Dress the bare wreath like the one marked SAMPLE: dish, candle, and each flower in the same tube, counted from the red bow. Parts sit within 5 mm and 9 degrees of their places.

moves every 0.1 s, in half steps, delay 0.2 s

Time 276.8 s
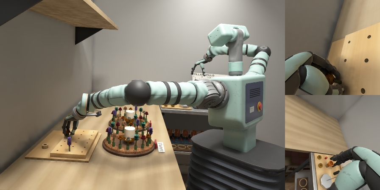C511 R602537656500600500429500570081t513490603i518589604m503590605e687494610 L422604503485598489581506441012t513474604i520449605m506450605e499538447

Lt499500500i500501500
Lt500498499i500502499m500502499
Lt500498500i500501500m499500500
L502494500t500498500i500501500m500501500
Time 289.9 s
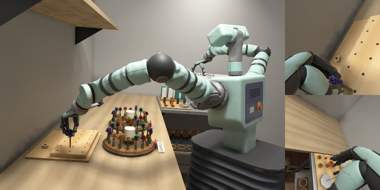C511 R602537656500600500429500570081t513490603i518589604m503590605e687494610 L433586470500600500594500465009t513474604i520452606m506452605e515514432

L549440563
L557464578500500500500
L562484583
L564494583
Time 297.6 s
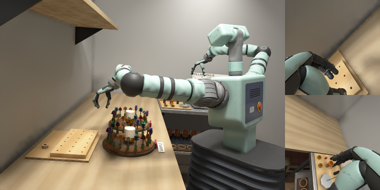C511 R602537656500600500429500570081t513490603i518589604m503590605e687494610 L453575532500600500600500508029t513482605i520440606m505440605e493533460

hold
hold
hold
hold
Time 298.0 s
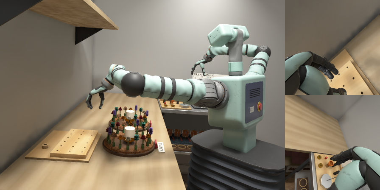C511 R602537656500600500429500570081t513490603i518589604m503590605e687494610 L447575528500600500599500512029t513482605i520440606m505440605e494533458

hold
L504496501
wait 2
L502496500
hold
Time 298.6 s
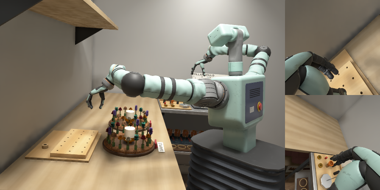C511 R602537656500600500429500570081t513490603i518589604m503590605e687494610 L448575528499600500599501512029t513482605i520440606m505440605e494533459

hold
hold
hold
hold
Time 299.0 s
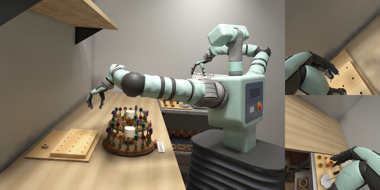C511 R602537656500600500429500570081t513490603i518589604m503590605e687494610 L448575528499600500599501512029t513482605i520440606m505440605e494533459

hold
hold
hold
hold
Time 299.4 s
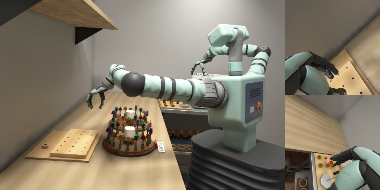C511 R602537656500600500429500570081t513490603i518589604m503590605e687494610 L448575528499600500599501512029t513482605i520440606m505440605e494533459

done
